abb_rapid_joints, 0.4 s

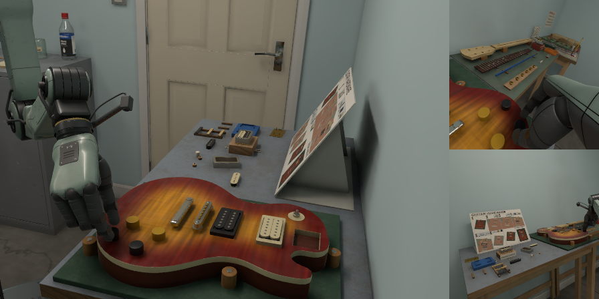R joints 83 7 116 -8 -83 41, 153 -543 90, 29 -15 -94, -49 -87 -1, 13, tips 19 33 149, 20 78 151, 8 52 88, -14 48 79. Torso joints 693. Base. Camera 8 -1155 498, 48 79 -39, 86 -50 5
MoveAbsJ [82.7,7.2,115.6,-8.4,-83.4,41.4], vmax, fine, tool0;
g_MoveTo 13.0;
Set_thumb [19.4,33.0,148.8];
Set_index [20.3,78.0,150.8];
Set_middle [7.7,52.3,88.5];
Set_ring [-13.5,48.1,79.2];
Set_torso [693.2];
Set_base [0.0,0.0,0.0];

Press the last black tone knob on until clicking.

MoveAbsJ [76.8,12.7,112.3,-20.4,-92.9,38.0], vmax, fine, tool0;
g_MoveTo 0.3;
Set_thumb [19.6,40.1,148.8];
Set_index [22.0,66.1,150.8];
Set_middle [7.6,52.7,90.1];
Set_ring [-13.5,48.3,80.1];
